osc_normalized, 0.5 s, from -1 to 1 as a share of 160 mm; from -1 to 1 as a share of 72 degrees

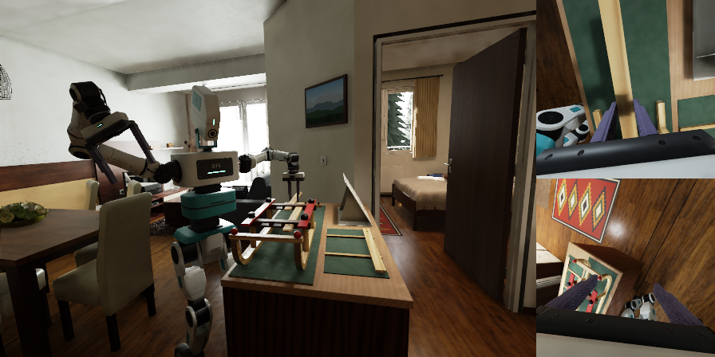R 407 -434 445, 26 32 -91, -60 -69 -42, 128. L 234 475 158, 0 0 -100, 83 55 0, 35. Base. Camera 1258 -614 504, -75 65 -14, 66 75 -5

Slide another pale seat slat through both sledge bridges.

[0.000, 0.000, 0.000, 0.000, 0.000, 0.000, -1.00, 0.284, -0.433, 0.001, 0.000, 0.000, 0.000, 1.00, 0.000, 0.000, 0.000]
